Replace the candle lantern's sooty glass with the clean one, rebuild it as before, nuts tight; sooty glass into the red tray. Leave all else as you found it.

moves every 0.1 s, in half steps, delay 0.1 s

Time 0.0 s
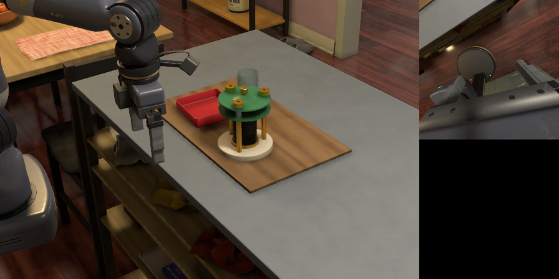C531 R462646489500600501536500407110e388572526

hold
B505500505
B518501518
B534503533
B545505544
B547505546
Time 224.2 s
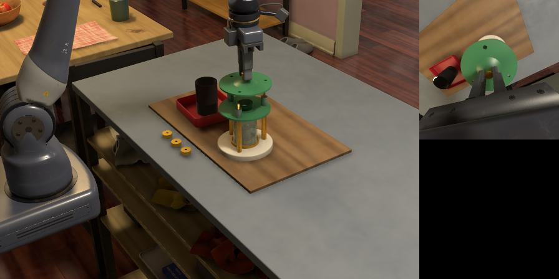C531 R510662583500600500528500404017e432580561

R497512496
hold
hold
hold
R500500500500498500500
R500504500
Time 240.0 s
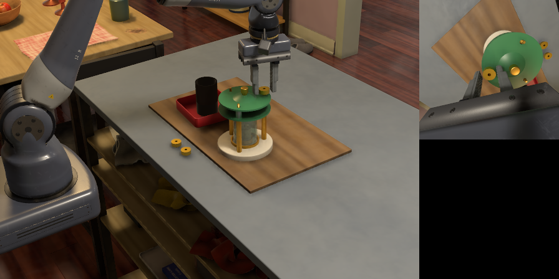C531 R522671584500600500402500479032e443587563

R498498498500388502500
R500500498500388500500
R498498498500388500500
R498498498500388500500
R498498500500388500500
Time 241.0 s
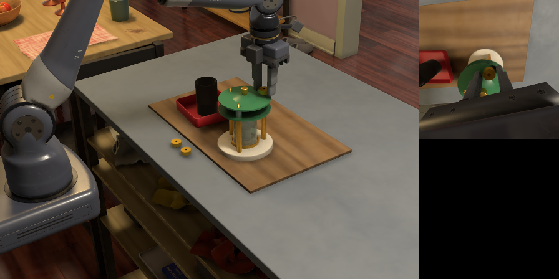C531 R522671584500600500575500433032e444588563

R498498498500388500500
R498498500500388500500
R498498498500388500500
R500498498500390500500
R500498498500390500500
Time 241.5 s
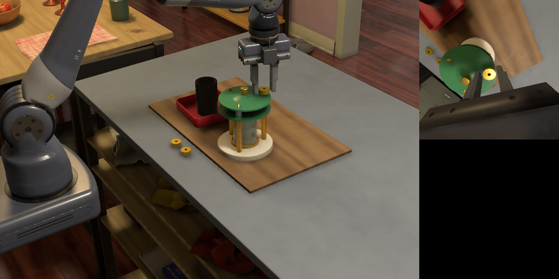C531 R522671584500600500598500522032e443587563

R498498500500388500500
R498500498500396500500
R498500498500434500500
hold
hold
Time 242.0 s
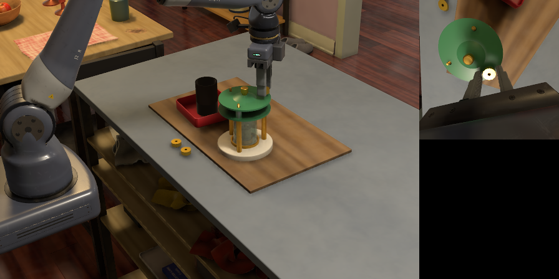C531 R522671584500600500537500593032e443587563

R500498500500500500500
hold
R498498498
R498498498500500500468
hold
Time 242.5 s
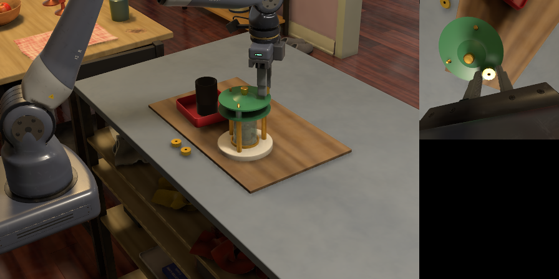C531 R522671584500600500532500595032e444587563

hold
hold
R498498498500508500500
R498498498500544500500
R498498498500582500500
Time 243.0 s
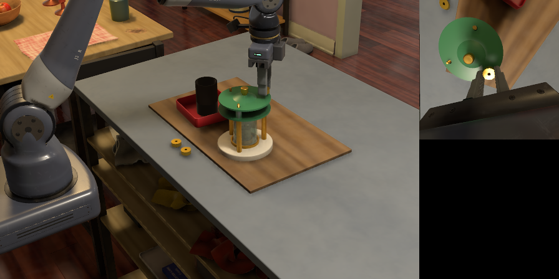C531 R522671584500600500538500592023e444588563

R498500498500600500500
R498500500500602498500
R498500500500604498500
R498500500500604500500
R498500500500604500500
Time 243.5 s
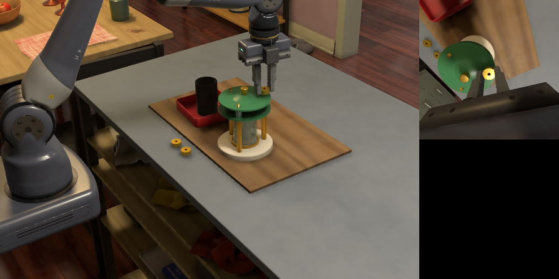C531 R522671584500600500597500524023e443587563

R498500500500604498500
R500500500500604498500
R500500500502604498500
R500500500502604498500
R500500500500604498500
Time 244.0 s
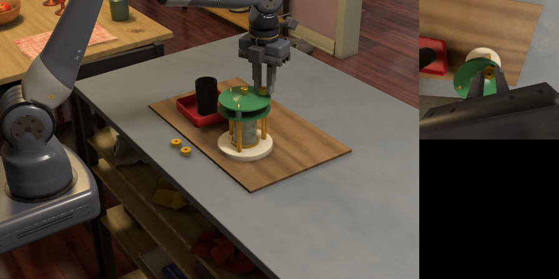C531 R521671584500600500575500434023e444588563

R500500500500604498500
R500500500500604498500
R500500498500604498500
R500500498500604498500
R500500498500602498500
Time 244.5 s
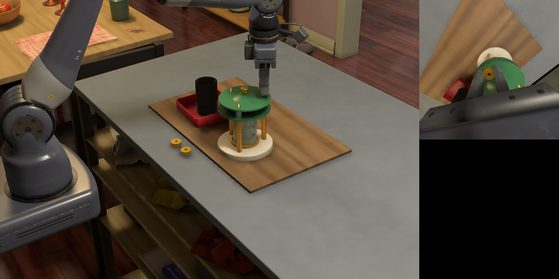C531 R521671584500600500487500401023e444588563

R500500498500604498500
R500500498500604498500
R500500498500604498500
R500500498500604498500
R500500498500604498500
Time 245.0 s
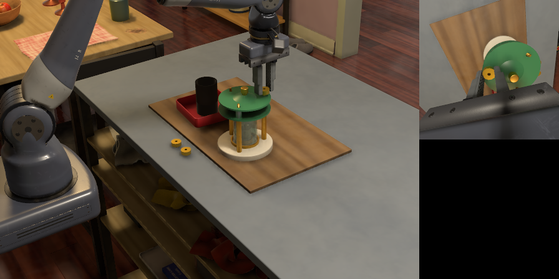C531 R522671584500600500416500446023e444588563

R500500498500604498500
R500500498500604498500
R500500498500604498500
R498500498500604498500
R498500498500604498500
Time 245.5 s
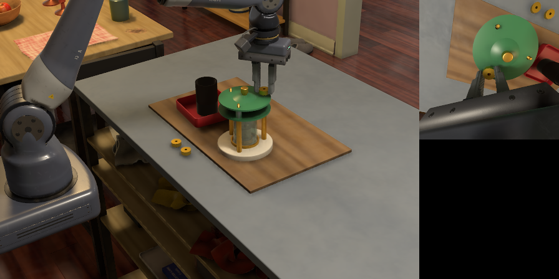C531 R522671584500600500408500540023e444588563

R498500498500596498500
R498500498500562500500
hold
hold
hold
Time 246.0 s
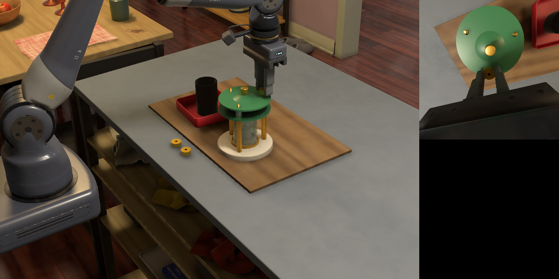C531 R522671584500600500452500588023e444588563

R498500498498500500510
R498500498498500500509
hold
hold
R500498498502476500500
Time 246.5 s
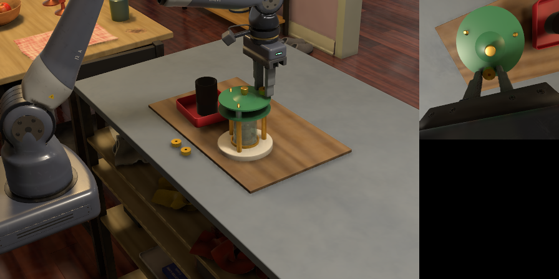C531 R521672584499600500452500588032e444588563

R500498498502430500500
R498498498500398500500
R498498500500390500500
R498498500500388500500
R500498498500388500500
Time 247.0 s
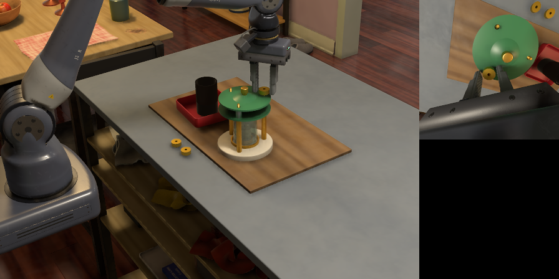C531 R522671584500600500405500531032e444588563

R500498498500388500500
R498500498500388500500
R498500500500388500500
R498498500500390502500
R498498498500388502500
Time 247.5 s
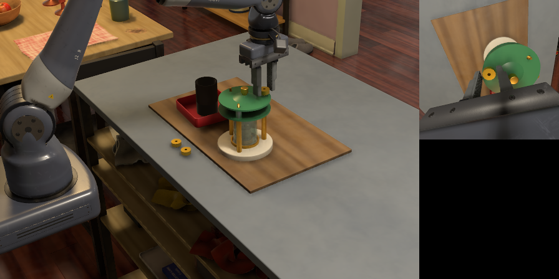C531 R522672584500600500419500441032e443587563

R500500498500388500500
R500498498500388500500
R498498500500388500500
R498498498500388500500
R498498498500390500500
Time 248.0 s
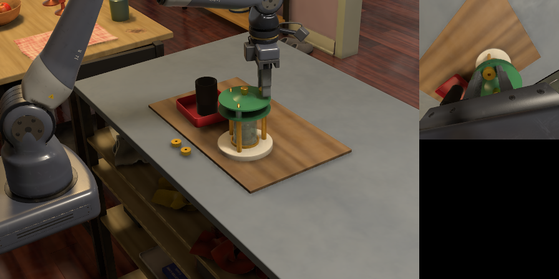C531 R522671584500600500511500401032e443587563

R498500498500388500500
R498500500500386500500
R500498500498388500500
R500498498498388500500
R498500498500390502500
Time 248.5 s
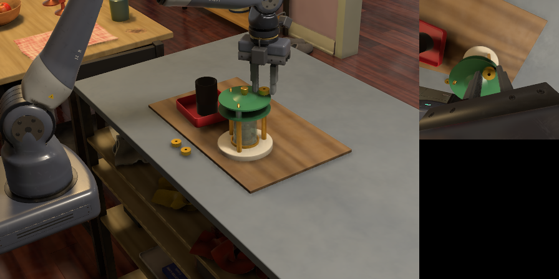C531 R522671584500600500595500469032e443587563

R498498498500388502500
R498498498500388500500
R498498500500388500500
R498498500500388500500
R500500498500388500500
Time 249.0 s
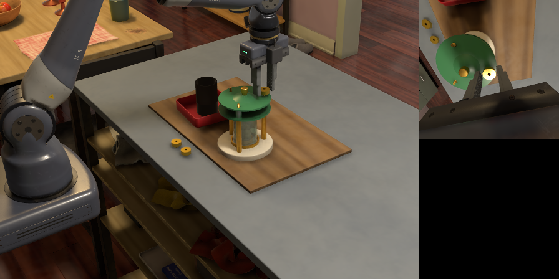C531 R521671584500600500581500559032e444588563

R500500498500412500500
R498498498500458500500
R498498498500490500500
hold
hold
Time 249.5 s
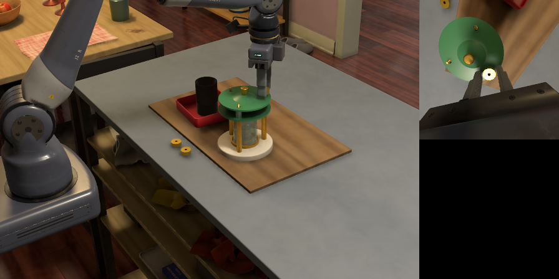C531 R522672584500600500533500595032e444588563

hold
R498498500500500500468
hold
hold
hold
R500498498500508500500
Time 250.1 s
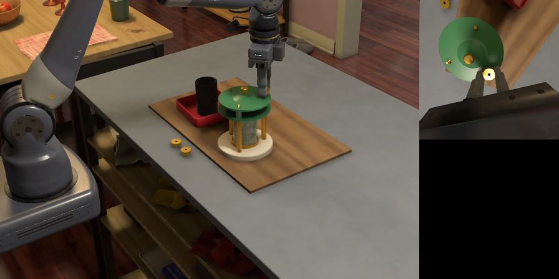C531 R522671584500600500533500595023e444588563

R500498498500546500500
R500498498500588498500
R500500498500608498500
R500500498500612498500
R500500498500612498500
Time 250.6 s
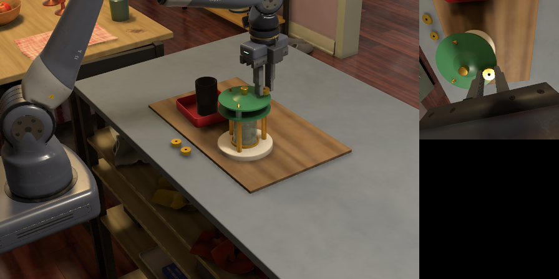C531 R522672584500600500583500555023e444588563

R500500498500612498500
R498500498500612498500
R498500498500612498500
R498500498500612498500
R500500498500612498500
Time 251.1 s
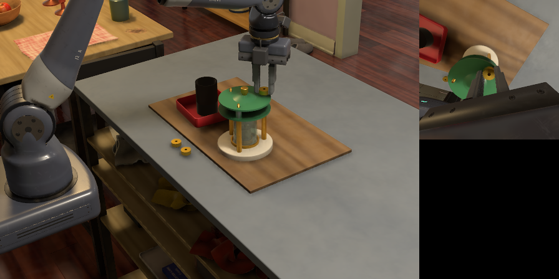C531 R522672584500600500594500465023e444588563

R500500498500612498500
R500500498500610498500
R498500498500610498500
R498500498500612498500
R498500498500614498500
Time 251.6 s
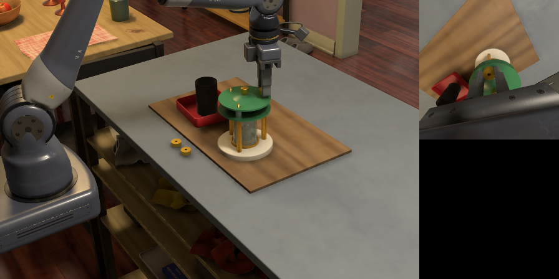C531 R522672584500600500507500400023e444588563

R498500498500612498500
R498500498500612498500
R498500498500612500500
R498500498500612500500
R498500498500612500500
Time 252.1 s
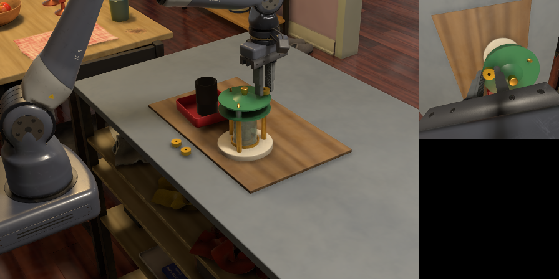C531 R522672584500600500423500436023e444587563

R498500498500612498500
R500500498500614498500
R500500498500612498500
R500500498500612498500
R500500498500612498500
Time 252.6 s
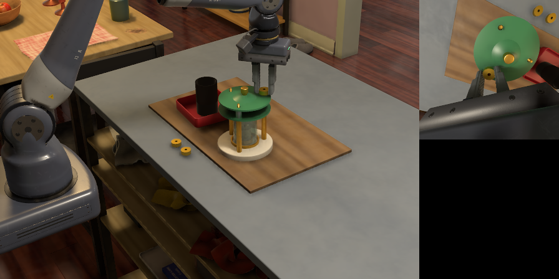C531 R522672584500600500410500544023e444588563

R500500498500604498500
R500500498500566498500
hold
hold
hold
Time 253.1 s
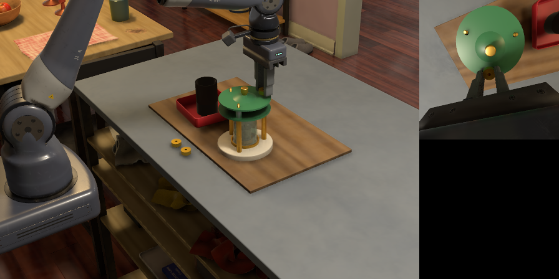C531 R522672584500600500452500588023e444588563

R500500498500500500510
R500500498500500500509
hold
R498498500
R498498500500474498500
R498498500500430498500
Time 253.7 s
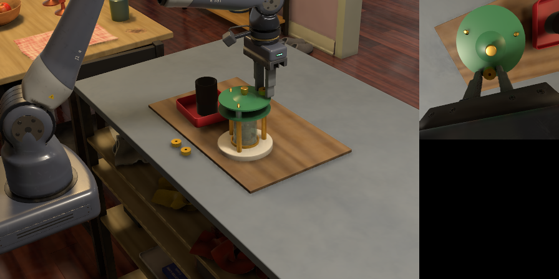C531 R522672584499600500452499588032e444588563

R498498498500400500500
R498498498500390502500
R500498498500388500500
R500500500500388500500
R498498500500388500500
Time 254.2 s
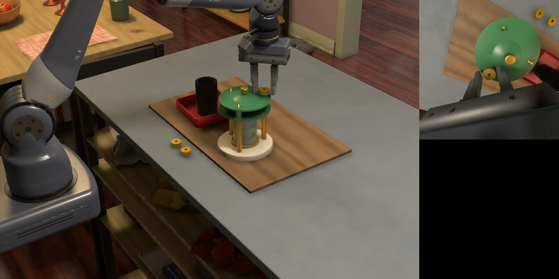C531 R522672584500600500405500531032e444588563

R498498498500388500500
R498498498500388500500
R498500498500388500500
R498500498500388500500
R498498498498390502500
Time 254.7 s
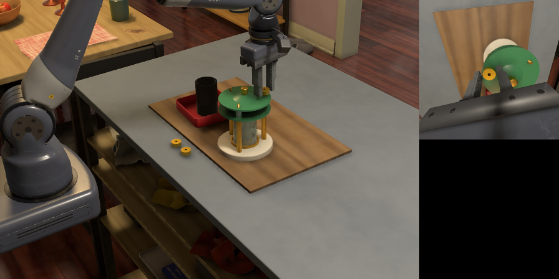C531 R522672584500600500426500433032e443587563

R498498498498388502500
R500500500500388500500
R500498500500388500500
R498498498500388500500
R498498498500388500500
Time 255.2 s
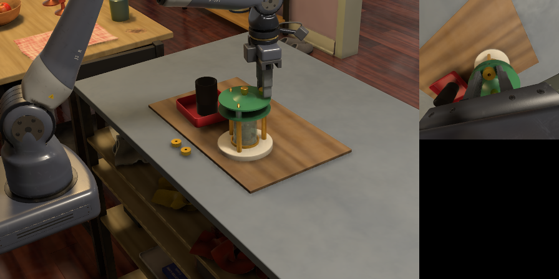C531 R522672584500600500531500405032e444588563

R498498498500390502500
R500500500500388502500
R500500500500388500500
R498498498500386500500
R498498498500386500500
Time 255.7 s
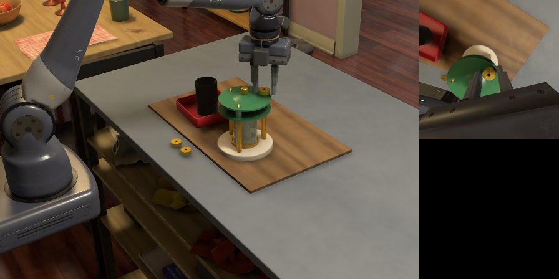C531 R522672584500600500598500479032e444588563

R498498498500388500500
R498498498500390500500
R498498500500388500500
R500500500500388500500
R500500498500414500500
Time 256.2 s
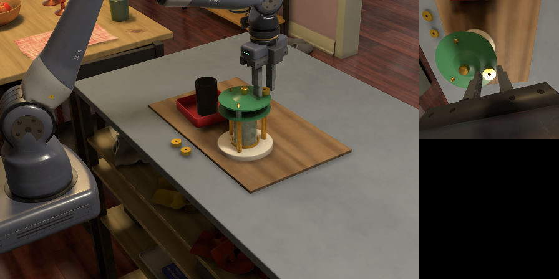C531 R521672584500600500566500575032e444588563

R498498498500458500500
R498498498
hold
hold
R498498498500500500468
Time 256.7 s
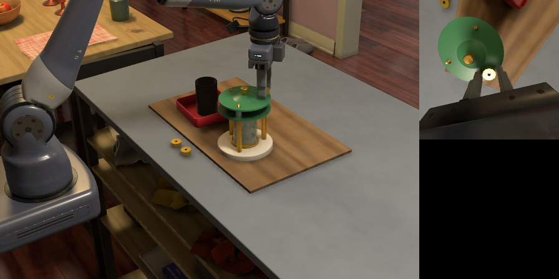C531 R522672584500600500533500595032e444588563

hold
hold
hold
R500500498500526500500
R500500498500570500500
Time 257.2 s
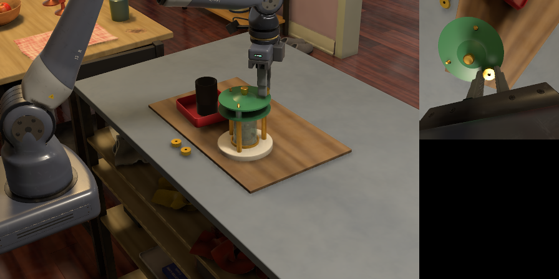C531 R522672584500600500535500594023e444588563

R500500498500600500500
R500500498500610498500
R500500498500612498500
R500500498500612498500
R500500498500612498500
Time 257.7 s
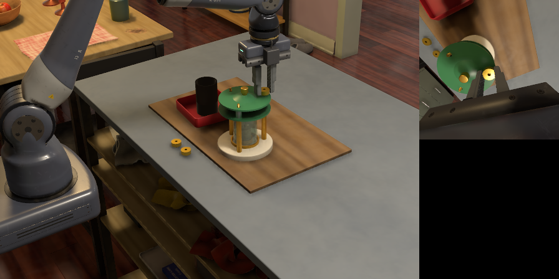C531 R522672584500600500596500527023e444588563

R500500498500612498500
R498500498500612498500
R498500498500612498500
R498500498500612498500
R498500498500612498500
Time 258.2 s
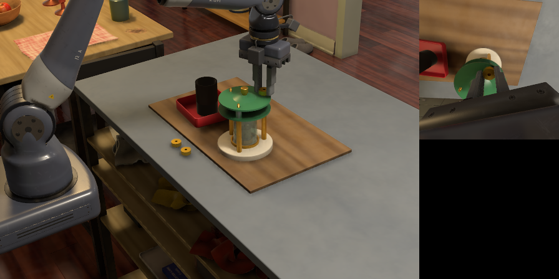C531 R522672584500600500578500438023e444588563

R498500498500612498500
R498500498500612498500
R498500498500610498500
R498500498500612500500
R498500498500612500500
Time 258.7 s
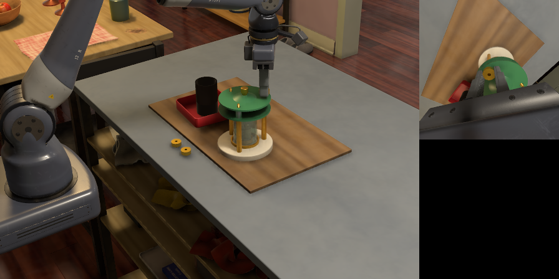C531 R522672584500600500476500403023e444587563

R498500498500612500500
R498500498500614498500
R498500498500612498500
R498500498500612498500
R498500498500610500500
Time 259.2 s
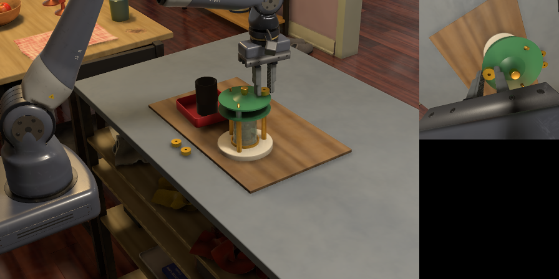C531 R522672584500600500404500473023e444588563

R500500498500612498500
R500500498500612498500
R500500498500612498500
R500500498500612498500
R500500498500586498500
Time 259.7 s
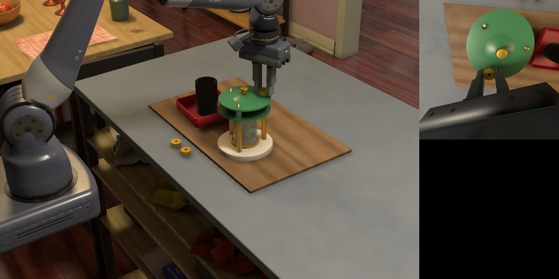C531 R522672584499600500429499570023e444588563

R500500498500542498500
hold
hold
R500500498500500498510
R500500498500500498509
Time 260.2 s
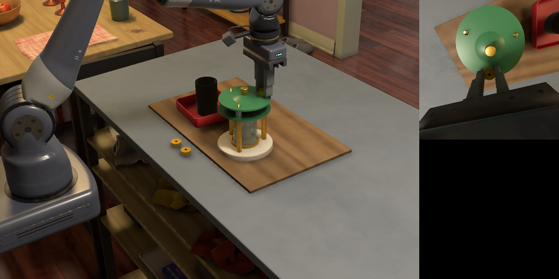C531 R522672584499600500452499588023e444588563

hold
R498498500
R498498500500492500500
R498498500500452500500
R498498498500412500500
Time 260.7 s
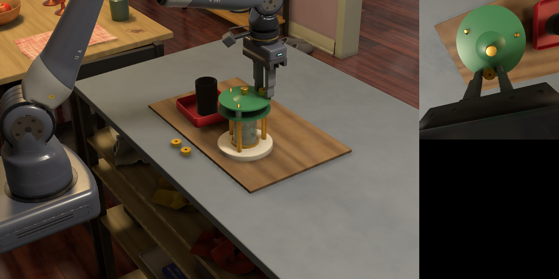C531 R522672584500600500446500584032e444588563

R498498498500394500500
R498498498500388500500
R500500500500388500500
R500500500500388500500
R498500498498388502500
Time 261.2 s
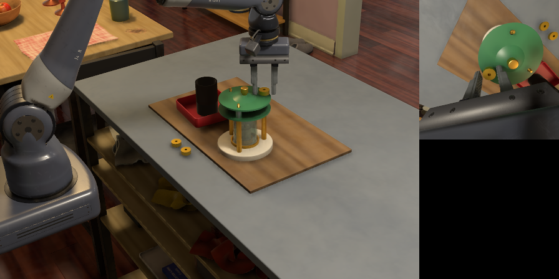C531 R522672584500600500400500500032e444587563

R498498498498388502500
R498498498500388500500
R498498498502390500500
R498498498500390500500
R500500500500388500500
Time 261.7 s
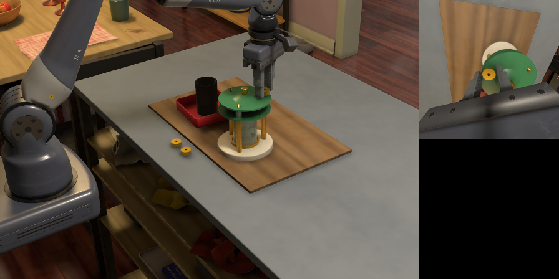C531 R522672584500600500450500414032e443587563

R498500500500386502500
R498498498500388502500
R500498498500388500500
R500498498500388500500
R498498498500388500500
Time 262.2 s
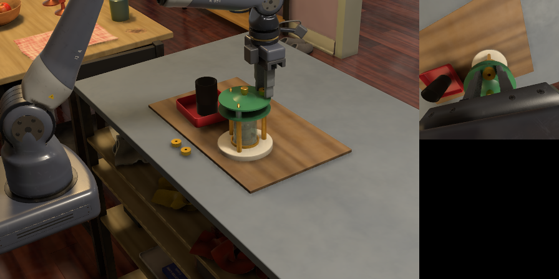C531 R522672584500600500550500413032e444588563

R498498500500388500500
R498498500500388500500
R498500498500386500500
R498500498500388500500
R500498498500388500500
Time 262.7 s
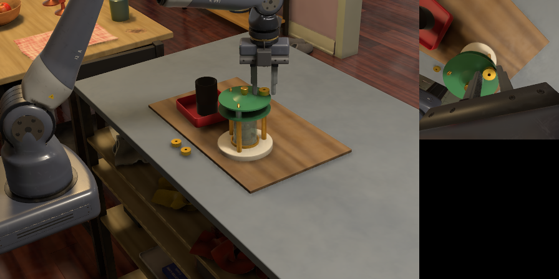C531 R521672584500600500600500501032e444588563

R500498500500388500500
R498498498500388500500
R498498498500390500500
R498498498500396500500
R500500500500434500500
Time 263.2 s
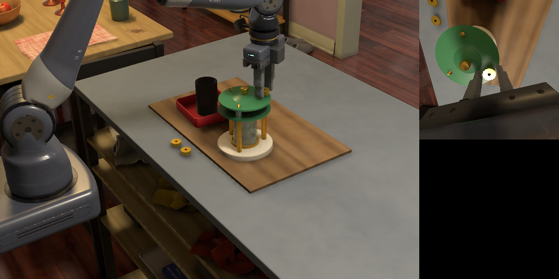C531 R522672584500600500559500581032e444588563

R498500500500476500500
hold
R498498498
R500498498500500500468
hold
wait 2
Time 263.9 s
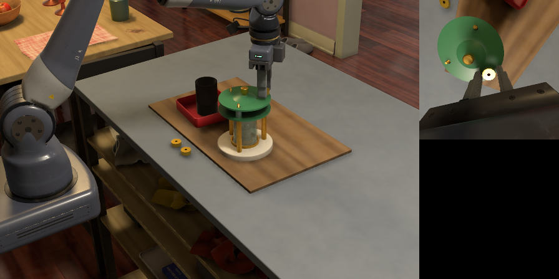C531 R522672584500600500532500595032e444588563

hold
hold
hold
hold
R498498498500508500500
R498498498500546498500
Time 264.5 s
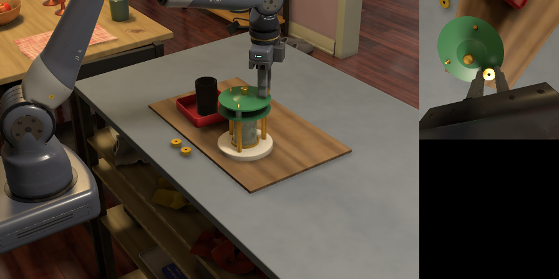C531 R522672584500600500532500595023e444588563

R498498498500586498500
R498498500500604500500
R498498500500610500500
R498498500500610500500
R498498500500610498500
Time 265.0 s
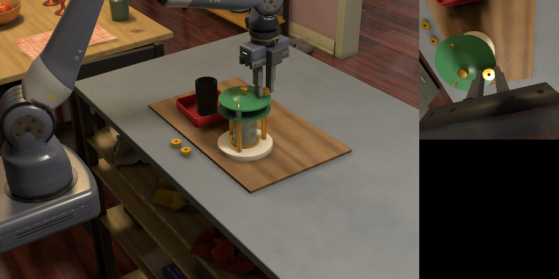C531 R522672584500600500588500548023e444588563

R498498500500608498500
R498498500500610498500
R500498500500610498500
R500498500500608498500
R500498500500608498500
